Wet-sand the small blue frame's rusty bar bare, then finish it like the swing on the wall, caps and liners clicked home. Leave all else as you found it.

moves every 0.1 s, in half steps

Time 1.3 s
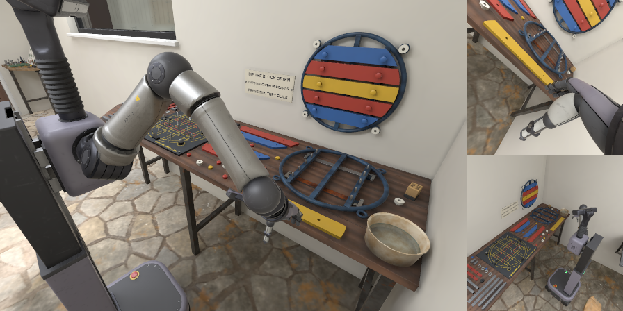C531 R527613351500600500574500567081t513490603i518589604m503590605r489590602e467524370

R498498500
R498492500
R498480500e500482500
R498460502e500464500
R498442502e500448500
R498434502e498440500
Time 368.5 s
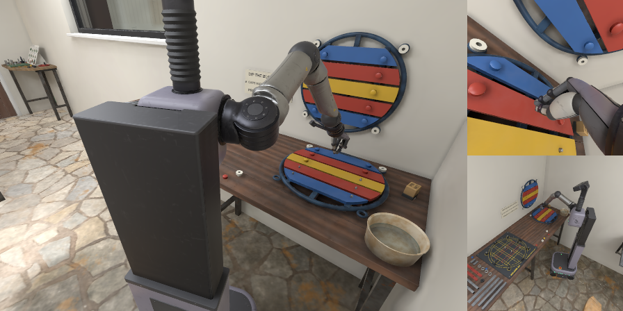C531 R605623466500600500588500548000t512534604i520539605m505541605r492534551e544524426

B459540539
B466535534
B474527526
B484517516
B494507507
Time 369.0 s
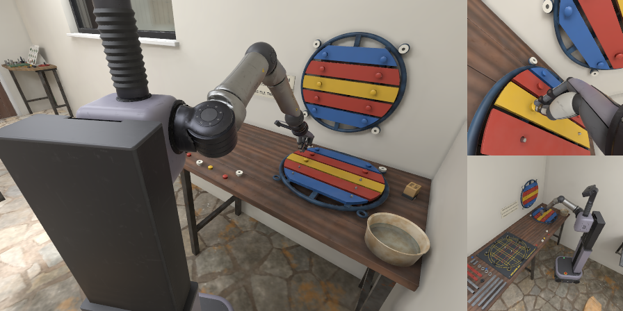C531 R573623469500600500582500557000t512534604i520539605m505541605r492534551e517524423

hold
hold
hold
hold
R489496496500498500500
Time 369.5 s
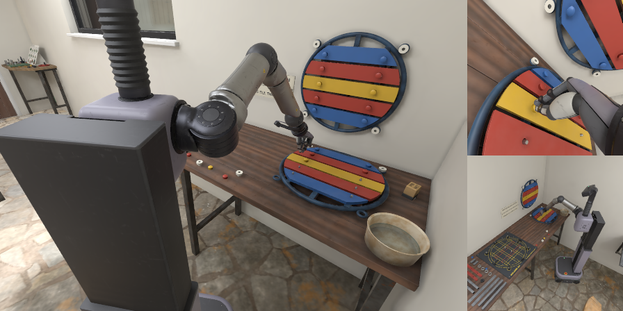C531 R574623470500600500582500558000t512534604i520539605m505541605r492534551e517524423

R465502499500490500500t500502500i501504501m500501500
R431508500500480500500t500493501i502511502m500509501r500500502
R390514499500468500500t500485500i502518501m500517500r500499504
R359516499500460500500t500484500i501519501m500517500
R341518499500454500500i500514499
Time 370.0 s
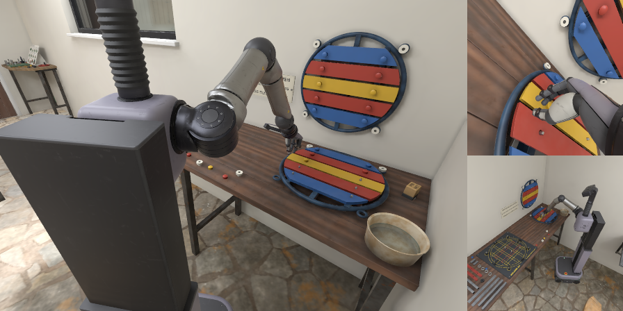C531 R560625470500600500573500569020t512523605i522554607m505556605r492533555e515520422

R335520500500452500500i499507499
R333520501500450500500
R333520501500452500500t501500500i499501499
R333520499500452500500i499500500
R333520499500452500500
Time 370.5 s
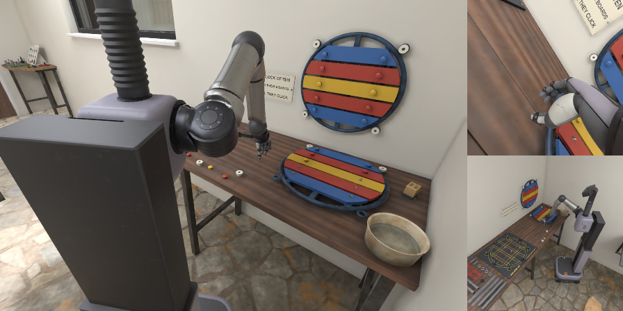C531 R527630470501600500547500588030t512518604i520561605m505561605r492533555e507517423

R333522499500450500500
R333522499500450502500
R333522499500450502500
R334522498500452502500
R341520499500454500500
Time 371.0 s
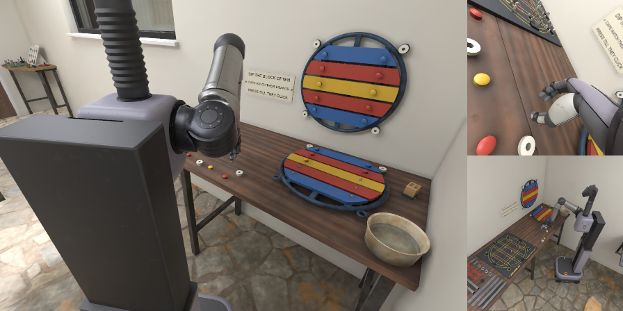C531 R495634470501600500515500599030t513518604i520560606m505561605r492533555e494519427

R353518499500458500500
R381518497500464500500
R416518496500474500500
R453514497500484502500
R478506500500492502500
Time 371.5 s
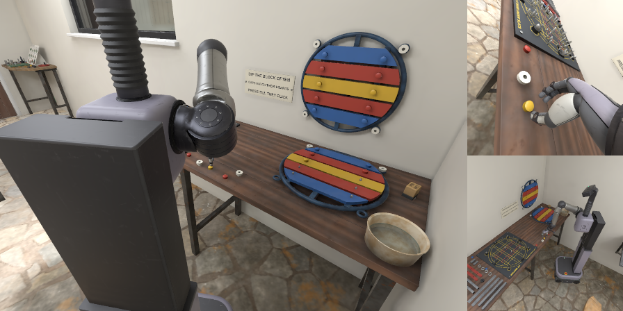C531 R473638470501600500492500600030t513518604i520560606m505561605r492533555e483523429

R492502500
hold
hold
hold
hold
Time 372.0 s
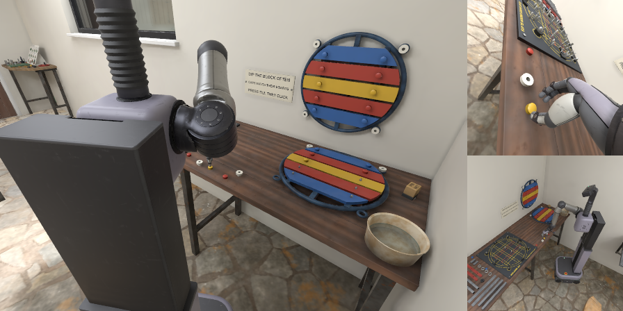C531 R472638470500600500490500600030t513518604i520560606m505561605r492533555e483523430

hold
R500500500
R502500500
hold
hold
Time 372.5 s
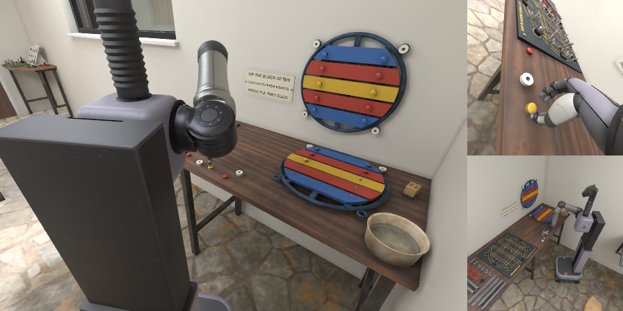C531 R472638470500600500490500600030t513518604i520560606m505561605r492533555e484523430

hold
hold
R500510498
R502522498
R502530498
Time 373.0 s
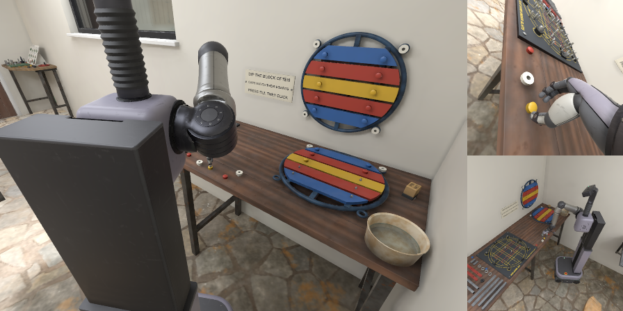C531 R472639470500600500490500600030t513518604i520560606m505561605r492533555e484524430

R500530500t500504500i500495500m500495500
R500524500t500505500i500494500
R498518498t500505500i500494500m500495500
R498510498t500504500i500496500m500496500
Rt500501500m500499500
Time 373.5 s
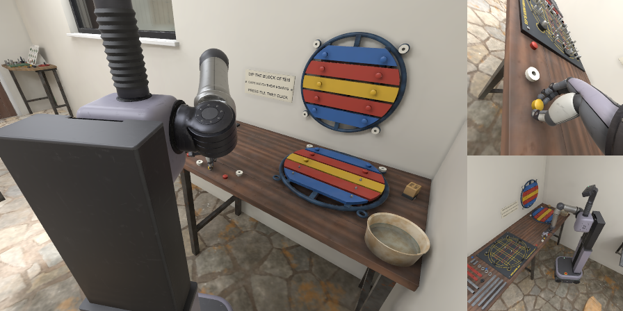C531 R472645470500600500490500600019t513523604i520554606m505555605r492533555e484529432

Rt500505499i500496499m500497499r500501499
Rt501510497i499494498m500496498r500500498
Rt501511497i499494498m500495498r500500497
Rt501512497i499493498m500494498
R500496500i499492498r500500498
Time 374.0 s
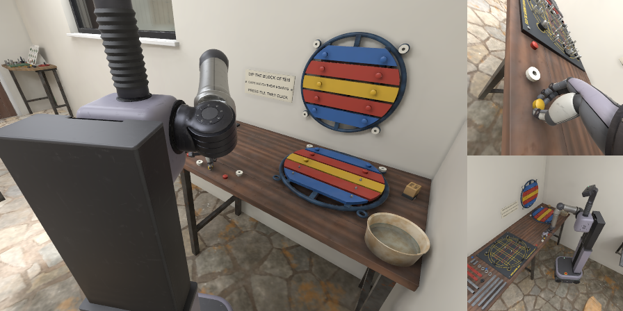C531 R472645470500600500490500600015t513525604i520553605m505552605r492534553e484529432

R502486500r500500498
R507464496t501509497i499494498m500496498r500500498
R521442494500502500500t501509498m500497499r500500498
R552438486500510500500t501508498i499495498r500500498
R587446477500520500500t502509498r500501498
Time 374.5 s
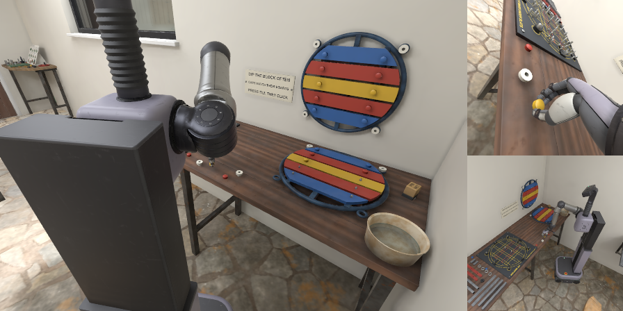C531 R475638469500600500492500600015t512524604i520552605m506552605r492534550e486523430

R622462468500530500500
R646476463500534500500i499495499r500501499
R659484458500536500500
R665488457500538500500
R664488455500538498500r500501499
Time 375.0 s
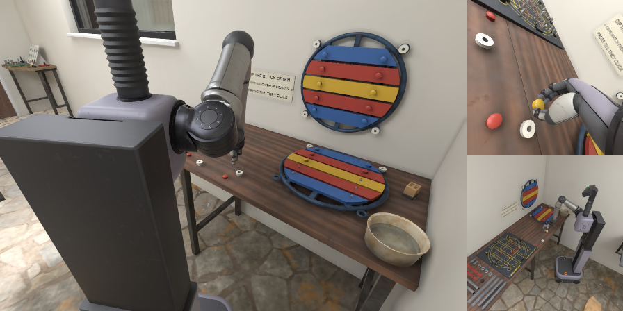C531 R503633463500600500514500599015t513525604i520553606m506552605r492535548e504517424

R664488455500538498500
R664490455500536498500i499494498
R665488457500538500500t501510497i499493498m499496498
R664490455500538500500
R665488457500538500500t501512497
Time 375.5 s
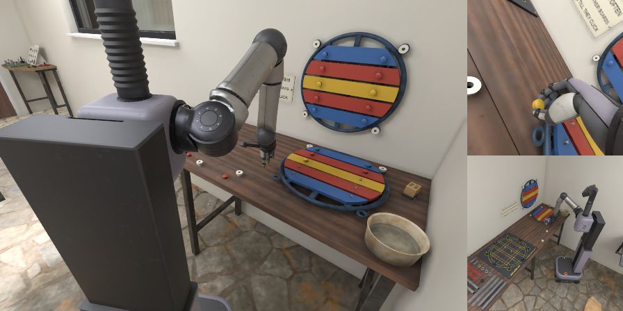C531 R536631455500600500538500592015t513525604i520552605m505552604r492536547e523515414

R664488455500536498500t501513496m500496498
R663488457500536498500i498492497
R664488455500538498500m500495498
R665488457500538500500
R665488457500538500500
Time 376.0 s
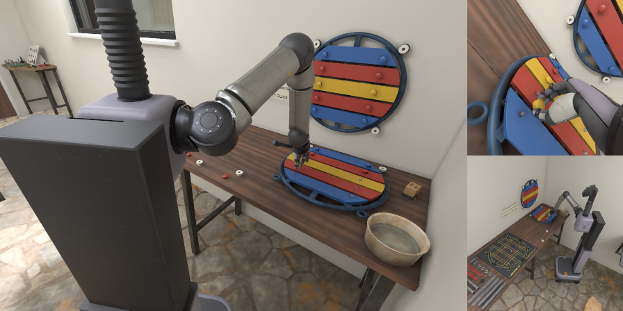C531 R569629446500600500560500580015t513525604i520553605m505552604r492536547e537518402

R665488457500536500500
R665488457500538498500
R664488455500538498500
R664488455500538498500
R661486458500536498500
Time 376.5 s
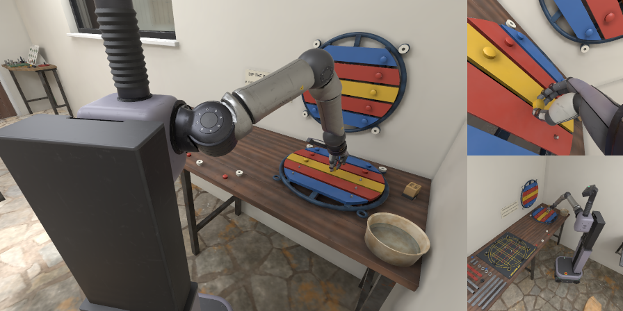C531 R602627438500600500579500562015t513525604i520552605m505552604r492536547e546526393

R645486461500532498500
R622490468500528498500
R581500478
R542510488
R515512493
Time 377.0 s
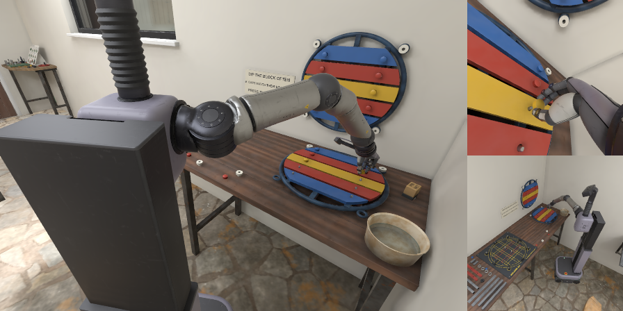C531 R624627433500600500588500548015t513525604i520552605m505552604r492536547e551539391

R504506497502502498500
hold
hold
hold
hold
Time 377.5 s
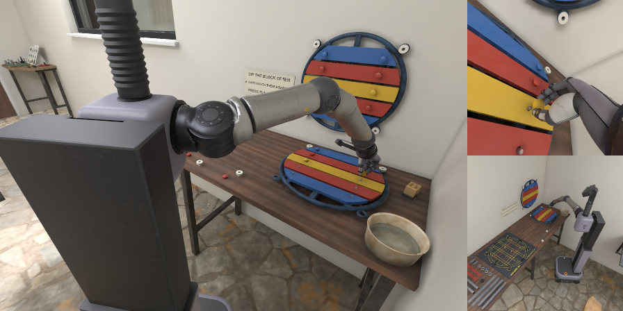C531 R625628432501600500588499547015t513525604i520552605m505552604r492536547e552540391

R496498501
R494498501
hold
hold
hold
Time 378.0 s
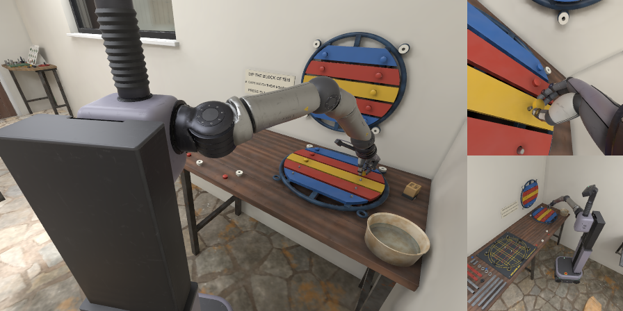C531 R625628432501600500588499547015t513525604i520552605m505552604r492536547e551540391

hold
R496508501
R498520500
R498526498498500502500
R498524498
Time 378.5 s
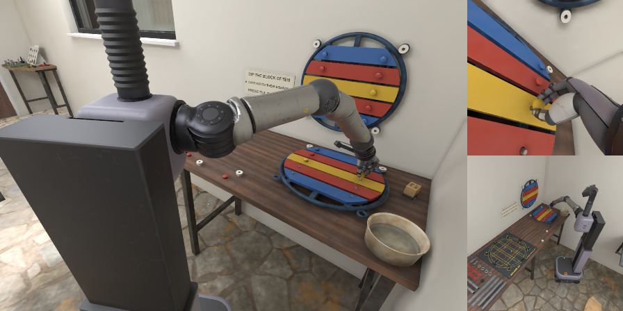C531 R624630433500600500588500547015t513525604i520552605m505552604r492536547e552542391

R498520498
R498514498
R498510498
Rt501513496m500496499
hold
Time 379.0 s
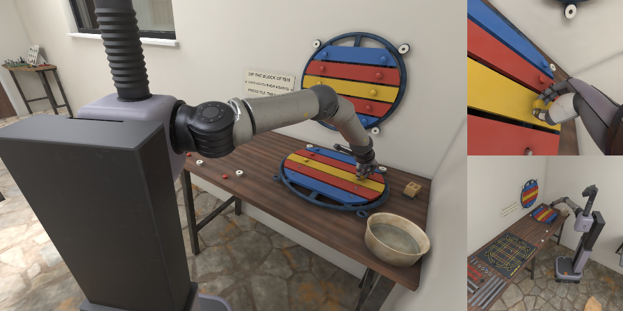C531 R624633433500600500588500547015t513525604i520552605m505552604r492536547e552545391

hold
hold
R498490498
R498478498
R498460500
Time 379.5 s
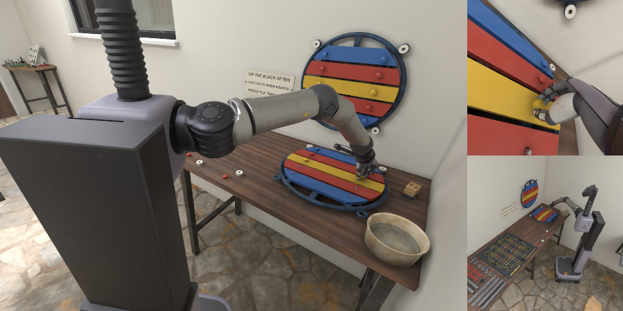C531 R625632432500600500588501547015t512525604i520552605m505552605r492536547e552544391

R498450500
R496464499
R495488497
R498502498
hold
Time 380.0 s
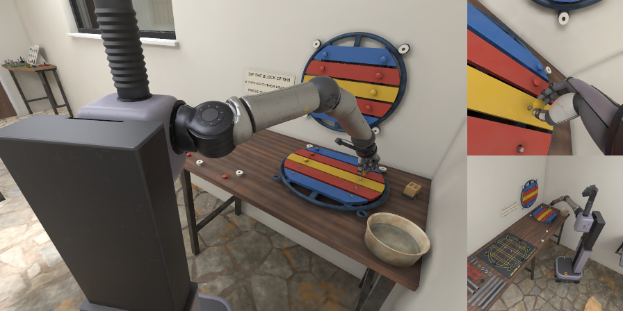C531 R624627432500600500588501547015t512525604i520552605m505552605r492536547e551540391

hold
hold
hold
R498510498
R500522498502500498500
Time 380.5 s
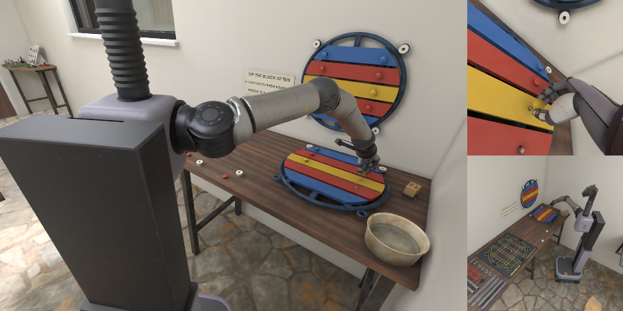C531 R624628432500600500588501547015t512525604i520552605m505552605r492536547e552540391

R500528498
R498524500
R498520500
R498514500
R498510498
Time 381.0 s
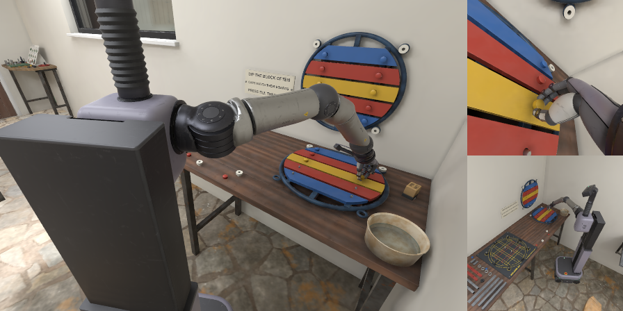C531 R625633433500600500588499547015t512525604i520552605m505552605r492536547e552545391

R498504498
hold
Rt503513496m500495498
hold
hold
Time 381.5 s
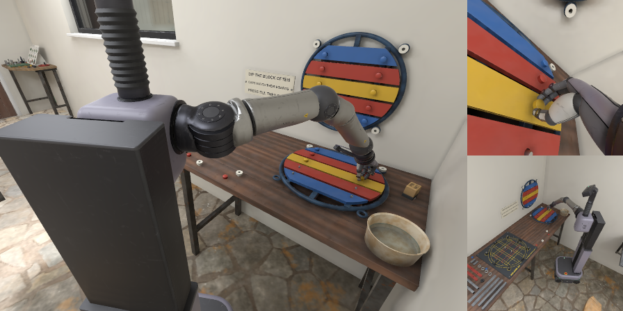C531 R625634432500600500588499547015t512525604i520552605m505552605r492536547e552545391

R496500501t501507498i499496499m500497499
R496502501t499500500i500499500m500500501
Rt499498500i500501500m500502500
Rt500497500i500503500m500503500
Rt500497500i500504500m500504500
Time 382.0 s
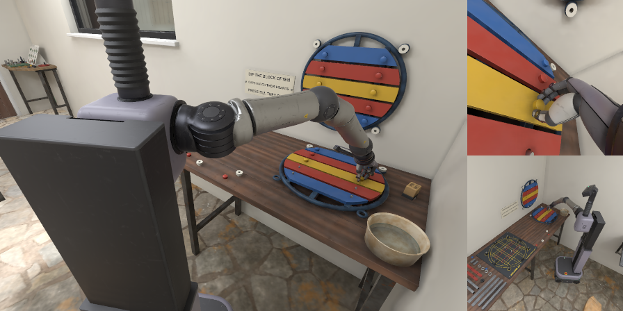C531 R625634432500600500588499547019t512523604i520554605m505554605r492536547e552546391

R498494498t501496500i500505500m500505500r500499502
R498480498i500504500m500504500r500499504
R500466498t501505500i500495500m500495500r500498508
R498468498t500505500i500495500m500495500
R498480498t500505500i500494500m500495500
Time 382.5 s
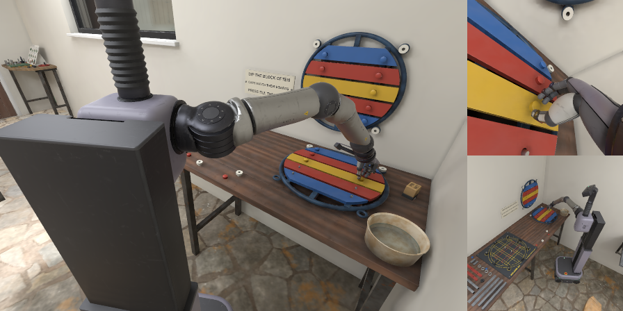C531 R625631432500600501588499547019t513523604i520555606m505555605r492534554e552543391

Rt500504500i500494500m500495500
R498498500i500494500m500495500
Rt500503500i500494500m500495500
Rt500504500i500494500m500495500
Rt500504500i500494500m500495500
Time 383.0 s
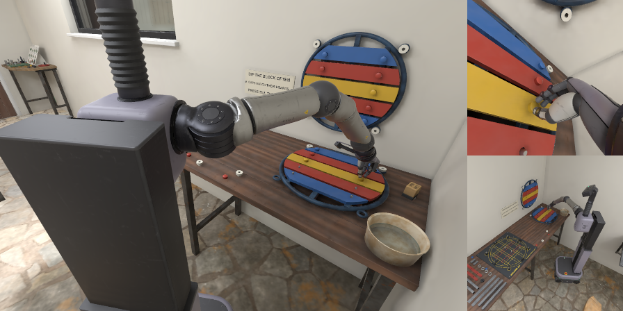C531 R625630432500600500588499547006t513528604i520547606m505548606r492534555e552542391

Rt500504500i500495499m500495499
R498502498t500504500m500495500
R498512498t500504500m500497500
R498534498t500504500
R498552500t500502499
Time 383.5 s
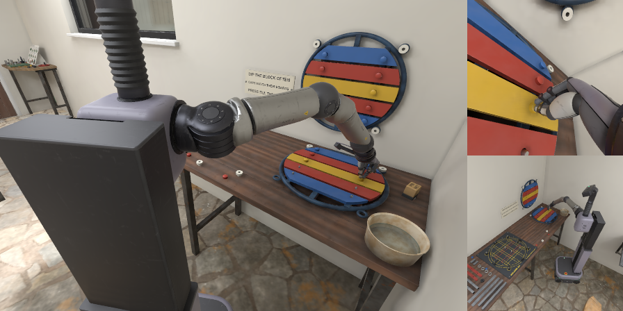C531 R625632433501600501588499547000t513533605i520542605m505541605r492534555e552544391

R495554497t500506498i499498499m500498499r500500499
R497544496t501508497i499497499m500498499r500500498
R499510496
R499474496r500500498
R499466496r500500498
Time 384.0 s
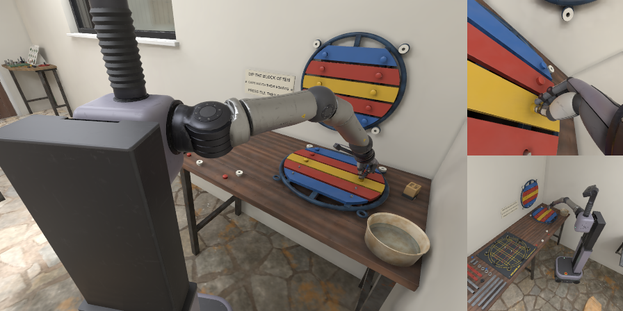C531 R625632433501600501588499547000t512533604i520542605m505540604r492534553e552545391

hold
Ri499497499r500501498
R493486497t501508498m500497499
Rt501509497i499496499m499496499r500501498
Rt501510496i498496498m499496498
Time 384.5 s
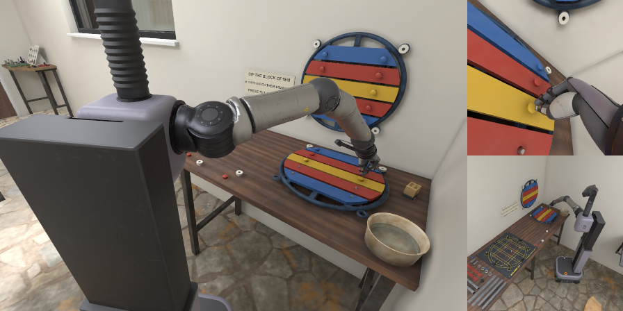C531 R625628432500600500588499547000t513535604i520541605m505541605r492535551e552541391

Rt501511496i498495498m499495498r500501498
Rt501512495i498494497m500495497
R498496498t501504499i500498499m500499499r500501498
R498496498t501502500i500499500m500499500
Rr500500501
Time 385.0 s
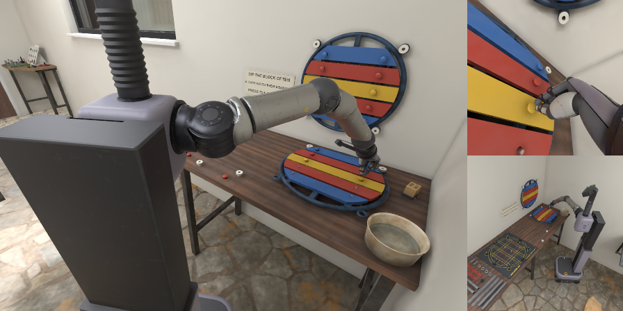C531 R625628432500600500588499547000t513535604i520541605m505541605r492536548e552541391

Rt500503499r500499502
Rm500499499
R498498498r500499502
Rt500504499
hold
